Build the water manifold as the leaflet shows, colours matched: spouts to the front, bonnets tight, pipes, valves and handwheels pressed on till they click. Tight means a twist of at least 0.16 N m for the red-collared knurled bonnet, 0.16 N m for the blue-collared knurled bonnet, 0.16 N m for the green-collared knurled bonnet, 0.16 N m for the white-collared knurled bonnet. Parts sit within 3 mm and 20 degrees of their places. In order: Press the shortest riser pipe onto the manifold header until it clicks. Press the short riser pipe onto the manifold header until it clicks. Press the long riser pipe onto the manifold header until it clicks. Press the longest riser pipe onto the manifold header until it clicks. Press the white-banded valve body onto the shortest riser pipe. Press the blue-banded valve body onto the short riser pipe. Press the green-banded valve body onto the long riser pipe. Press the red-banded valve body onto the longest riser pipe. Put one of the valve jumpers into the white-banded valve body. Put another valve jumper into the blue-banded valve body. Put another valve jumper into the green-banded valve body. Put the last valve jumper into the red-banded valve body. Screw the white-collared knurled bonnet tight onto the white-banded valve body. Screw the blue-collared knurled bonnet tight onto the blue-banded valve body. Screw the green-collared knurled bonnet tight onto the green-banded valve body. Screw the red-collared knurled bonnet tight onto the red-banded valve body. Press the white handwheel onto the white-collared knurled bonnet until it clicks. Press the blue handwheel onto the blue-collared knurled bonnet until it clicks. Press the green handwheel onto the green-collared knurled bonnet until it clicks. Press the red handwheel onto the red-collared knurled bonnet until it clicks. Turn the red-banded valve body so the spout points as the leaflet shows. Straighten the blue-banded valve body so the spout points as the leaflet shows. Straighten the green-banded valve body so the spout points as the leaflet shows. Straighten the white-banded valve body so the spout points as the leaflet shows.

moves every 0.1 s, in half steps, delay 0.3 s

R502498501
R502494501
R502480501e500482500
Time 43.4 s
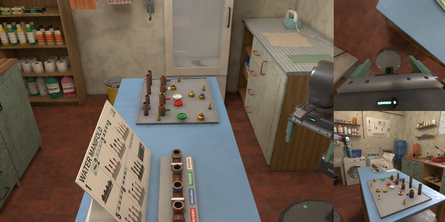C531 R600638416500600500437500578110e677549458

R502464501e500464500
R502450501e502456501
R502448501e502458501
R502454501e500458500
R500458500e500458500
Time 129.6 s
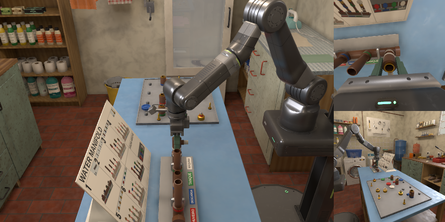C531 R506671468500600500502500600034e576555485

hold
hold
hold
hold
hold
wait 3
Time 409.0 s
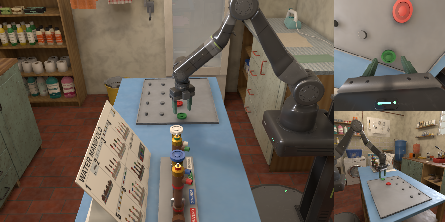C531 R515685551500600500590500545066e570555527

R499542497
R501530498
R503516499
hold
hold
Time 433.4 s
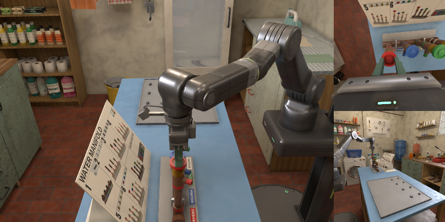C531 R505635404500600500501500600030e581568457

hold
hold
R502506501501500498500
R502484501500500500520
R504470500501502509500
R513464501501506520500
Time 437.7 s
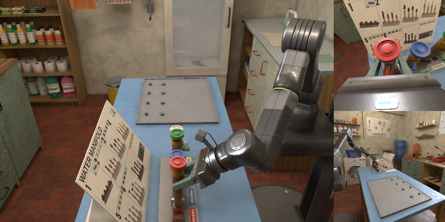C531 R503653404426564519525500597050e595564451

hold
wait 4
R501498503500486500500
R500498500500474500500
R502498501500468500500
R502498501500468500500
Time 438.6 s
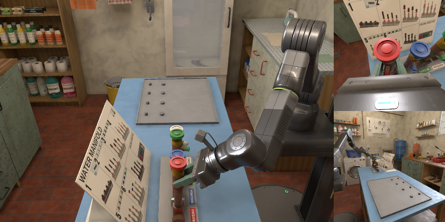C531 R503653405426564520525500597033e595564451

R502498501499468502500
R500498500498468499500
R500498500500468500500
R500500500500470500500
R500504500499480502500
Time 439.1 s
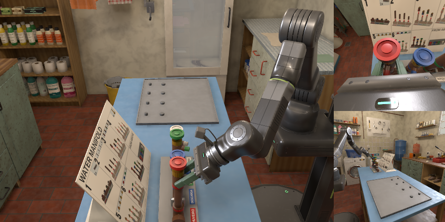C531 R503653404423564499498500600033e595558458

R498510499
R496516498500500500500
R494520500
R494522500
hold
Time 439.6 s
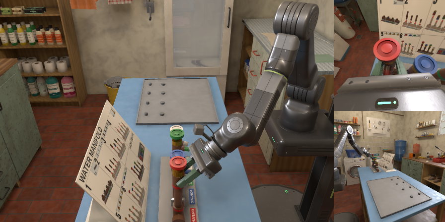C531 R503653404425564483477500597033e593555464

R496518500
R496516498
R498514499
R498512499499500497517
hold
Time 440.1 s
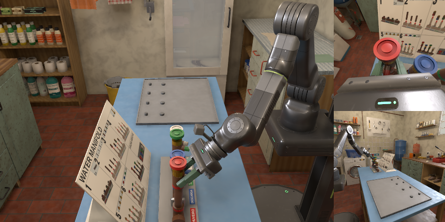C531 R503653404425564483477500597033e592555464

hold
R498510499
hold
hold
hold
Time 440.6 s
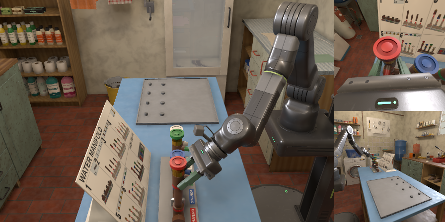C531 R503654404425564483477500597050e592556463

hold
R513486505
R528472510
R547454513
R561442514
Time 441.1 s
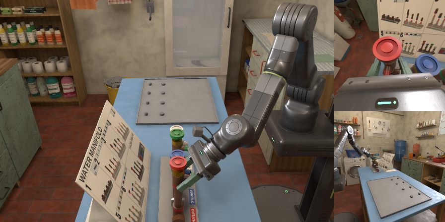C531 R503654404426564482477500597050e592556463

R567440517
R560448518502502501500
R538478524502512501500
R516510530500524500500
R501524535500530500500
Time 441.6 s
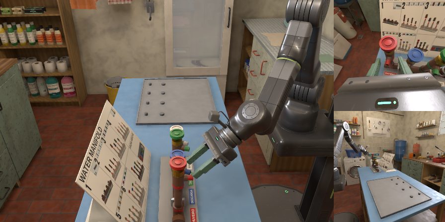C531 R515643406426564482477501597050e603546470

R500524537500530500500
R503524536500528500500
R503526536500528500500
R503524536500528500500
R503522534500526500500
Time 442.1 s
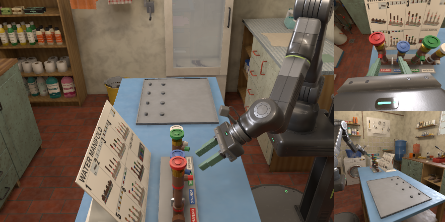C531 R520644414423564498497500600050e607546469

R503512523500518500500
hold
hold
hold
R482516506
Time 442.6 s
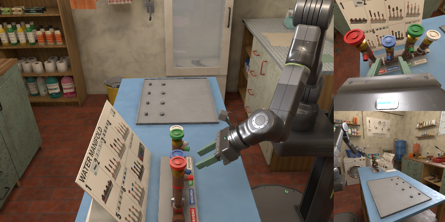C531 R520650422425564515520500598050e605549464

R464532509
R452544512
R450544512
R452540512
R459534511
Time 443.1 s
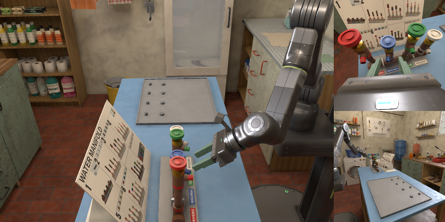C531 R517653423425564516520500598050e602551463

R471524507
R481514505
R491506505
R498500504
hold
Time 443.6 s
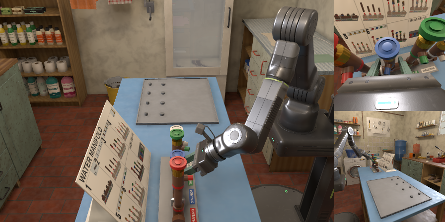C531 R505663425425564516520500598050e591558460

R504498502500500500460
R502498501500500500460
R502498501500500500460
hold
R501498503500500500466
hold
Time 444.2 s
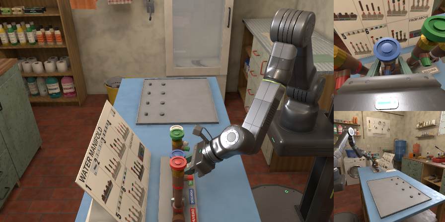C531 R503664426425564516520500598050e590559460

hold
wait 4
R502498501500486500500
R500498500500470500500
R500498500499464502500
R501498498499466502500
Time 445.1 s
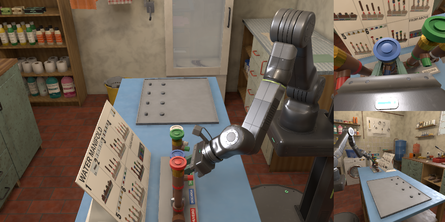C531 R503664426425564515519500598033e590559460

R501498498500466500500
R501500498498466499500
R500504500498478499500
R497510501
R498516499
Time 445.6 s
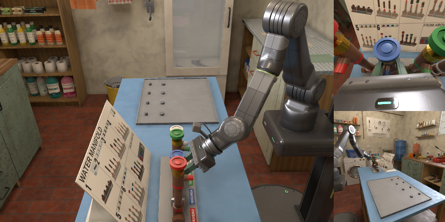C531 R503664425424564491488499599033e587555469

R496520500
hold
hold
R496518498
R496516498
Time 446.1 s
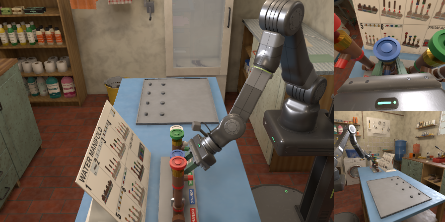C531 R503664425424564485481500598033e585555473

R498514499
R498512499501500498517
hold
hold
hold
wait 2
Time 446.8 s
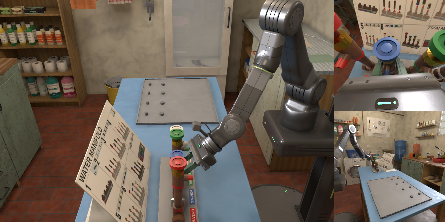C531 R503665425424564486481500598035e585555473

R503496503
hold
hold
hold
R514486503
R529470508
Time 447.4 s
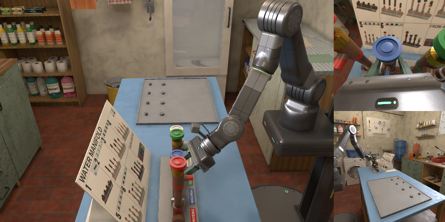C531 R503666425425564486481500598050e584555472

R547452511
R561444514
R566440514
R560446516500504500500
R538460529500512500500
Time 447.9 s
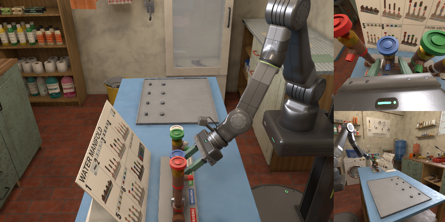C531 R508661426425564486481500598050e590550475

R514474545500522500500
R502482553500528500500
R502482553500528500500
R505480552500528500500
R505482550500528500500
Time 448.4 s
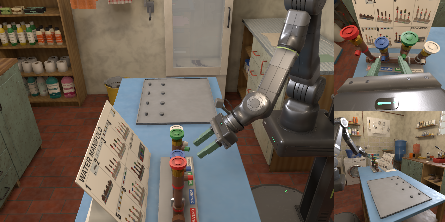C531 R520648433424564492489500599050e604541480

R504490532500518500500
hold
hold
hold
hold
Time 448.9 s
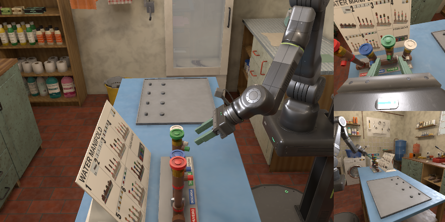C531 R521644445424565509513500599050e608539482

hold
R499498502
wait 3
R485514505
R466530508
R451540508
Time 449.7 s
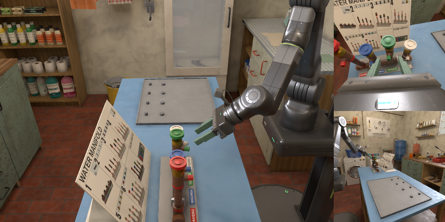C531 R521644445424565510513500599050e608539482

R447542508
R453542509
R459536509
R471524507
R481514505
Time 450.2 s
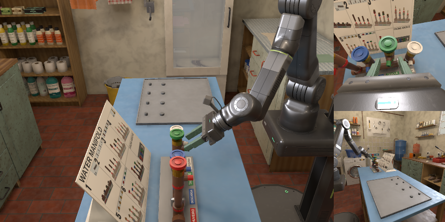C531 R511652446424565510513500599050e598544479

R492506503
hold
R502498501
R502498501500500500460
R501498503500500500460
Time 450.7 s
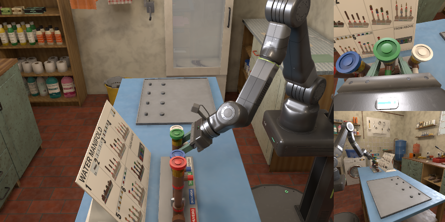C531 R504659447424565510513500599050e590549477

R501498503500500500460
hold
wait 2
R504498502500500500460
R504498502500500500490
R502498501500500500490
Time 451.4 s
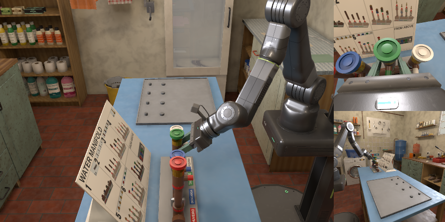C531 R504659447424565510513500599036e590549477

R501498503500500500490
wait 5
R502498501499488502500
R502498501499474502500
R502498501498470499500
R500500500500472500500
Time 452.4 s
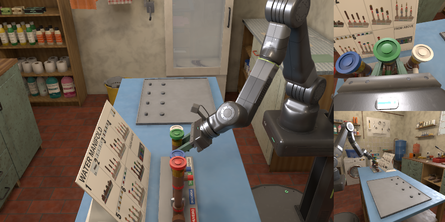C531 R504659447424565510513500599034e590549477

R500506500500482500500
R499510502
R498516499
R496520500
R496522500
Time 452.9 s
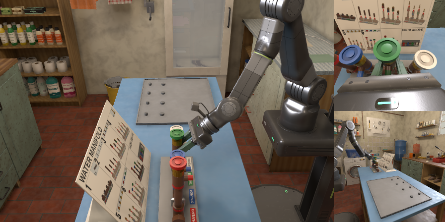C531 R504659447424564493491500600034e588547485

hold
R496518498
R498516499
R498514499
R500512500500500496516
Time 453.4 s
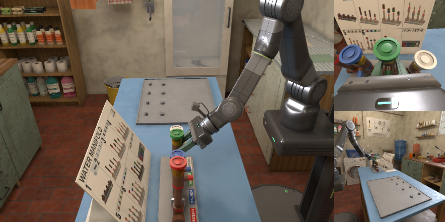C531 R504659447423563493490500600034e587548485

hold
hold
hold
hold
R497500501
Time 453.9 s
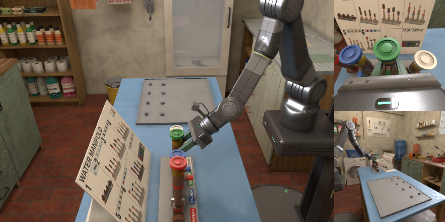C531 R504659447423563493490500600034e588547485

R501496503
hold
hold
R514486502
R529470503
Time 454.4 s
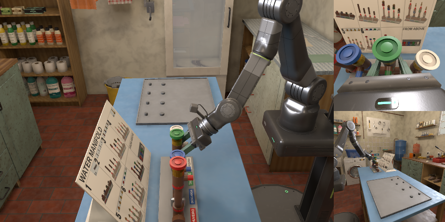C531 R503660446424565493490500600050e587548485

R549454507
R562444508
R568440509
R561450514500502500500
R540490540500512500500
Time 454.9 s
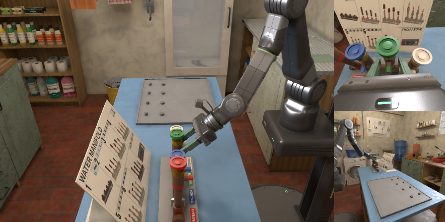C531 R509655447424565493490500600050e594544487

R515528569500524500500
R501548582500530500500
R502548579500528500500
R504530549500518500500
hold
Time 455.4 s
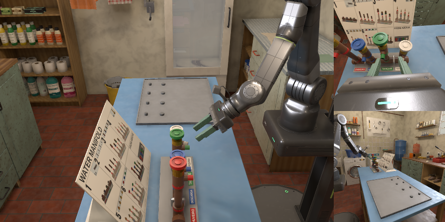C531 R521649455424565499499500600050e605538491

hold
R502498501
R499500502
R483514504
R465528505
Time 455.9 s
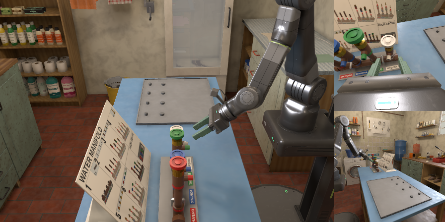C531 R521655466424565509513500599050e601540491

R451540508
R449544509
R451540508
R458534507
R472526506
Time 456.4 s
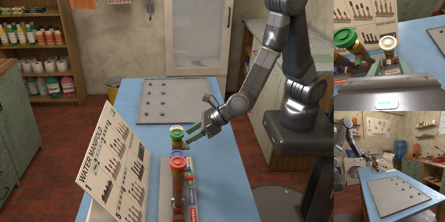C531 R513662467424565510513500599050e593543489

R481516503
R493506501
R499500502
hold
R502498501500500500460
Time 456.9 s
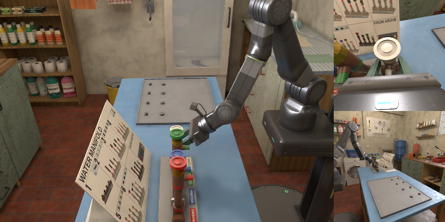C531 R504670468424565510513500599050e581551488

R502498501500500500460
R502498501500500500460
R501498503500500500460
R502498501500500500490
R502498501500500500490
R502498501500500500490
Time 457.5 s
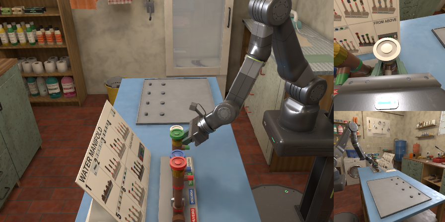C531 R504670468424565510513500599034e581551488

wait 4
R500498500499486502500
R501498498499472502500
R501498498500466500500
R501500498500468500500
R500504500500480500500
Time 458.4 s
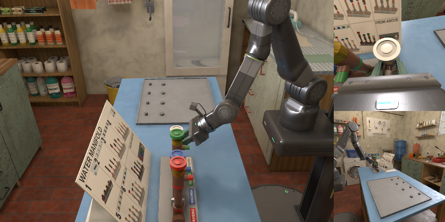C531 R504670468424564504506500600034e580551490

R497510501
R496516500
R496520500
R494522500
hold
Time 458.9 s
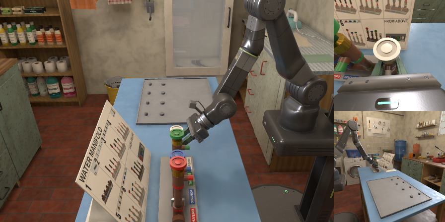C531 R504670468424564490487500599034e579549498

R496518498
R496516498
R498514499
R498512499500500496516
hold
R498510499501500498500
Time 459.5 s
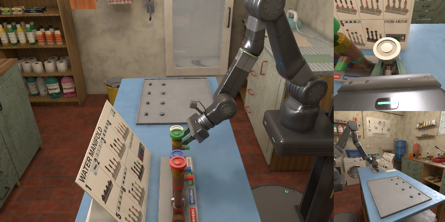C531 R504670468423563490487500599034e579550498

hold
hold
R499502502
hold
hold
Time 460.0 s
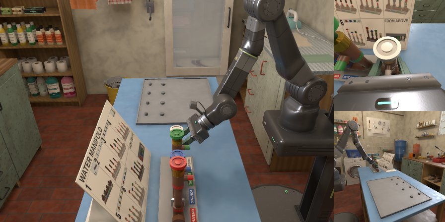C531 R504671468424564490487500599050e578550498

hold
R514486502
R529472503
R549454507
R562442508
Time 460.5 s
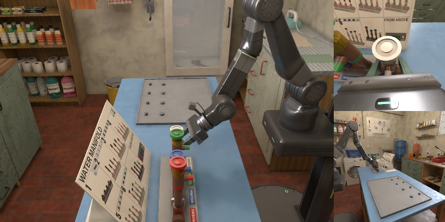C531 R504671468424564490487500599050e578550498

R567440510
R563444509500500500540
R550438505
R538428503
R532422500
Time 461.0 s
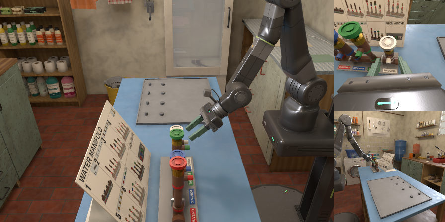C531 R518658470424564490487500599050e594540501

R530422500
R530422500
R530428501
R519456501
hold
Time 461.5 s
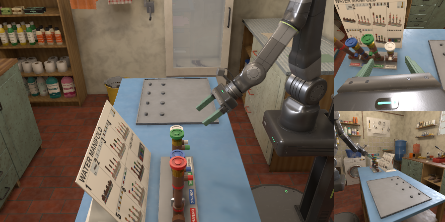C531 R528638470424564490487500599090e618531507

R497500501
hold
hold
hold
hold
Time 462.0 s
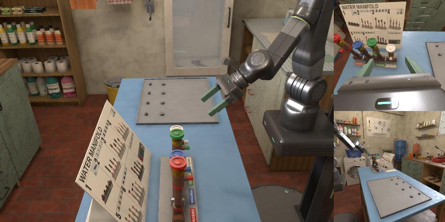C531 R531631470424564490487500599090e630530511

hold
hold
hold
hold
hold
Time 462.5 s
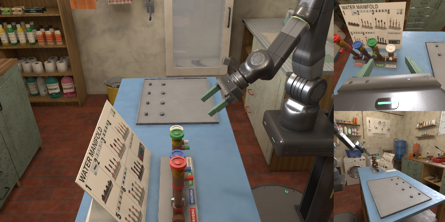C531 R531630470424564490487500599090e630530511

hold
hold
hold
hold
hold
